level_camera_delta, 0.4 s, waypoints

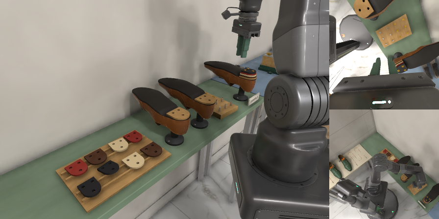R 300 256 872, 0 100 0, -29 0 96, 20. Camera 519, 0 50 86, 100 0 0

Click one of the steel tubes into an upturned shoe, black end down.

R455635494500444499500
